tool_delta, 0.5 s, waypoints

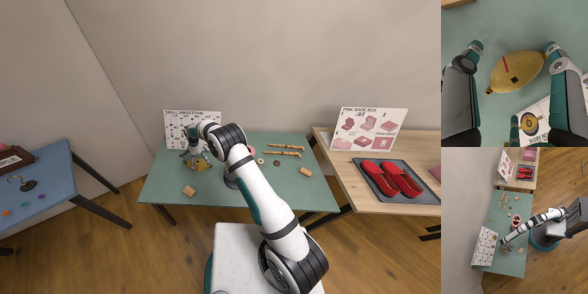R -160 805 596, 0 100 0, 15 0 99, 158, tips 0 -90 146, 83 -27 147, 53 73 146, -53 73 146, -86 -28 146. Base. Camera 897, 0 76 65, 100 0 0

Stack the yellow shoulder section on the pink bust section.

R499501511t500500501i502500500m500500500r501499500l501501500
